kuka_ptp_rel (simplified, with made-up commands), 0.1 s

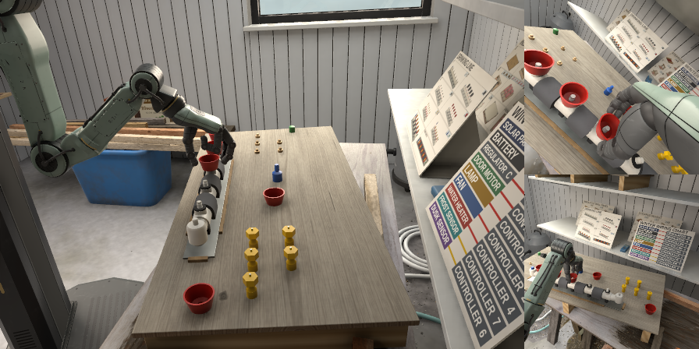R joints 19 -6 136 8 -93 -11, 471 -80 829, 0 0 -100, 100 -8 0, 61, tips 19 14 149, 31 94 150, 8 95 150, -13 49 71. Torso joints 566. Base. Camera 396 -1098 1264, 19 88 -44, 97 -24 -7

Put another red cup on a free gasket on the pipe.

PTP_REL {A1 0.00, A2 0.98, A3 1.06, A4 0.03, A5 -2.02, A6 0.30}
GRIP(64.2)
SET_thumb({thumb_x -1.1, thumb_y -3.1, thumb_z 0.0})
SET_index({index_x 0.0, index_y 3.4, index_z 0.0})
SET_middle({middle_x 0.0, middle_y 3.8, middle_z 0.0})
SET_ring({ring_x 0.0, ring_y 0.4, ring_z 2.4})
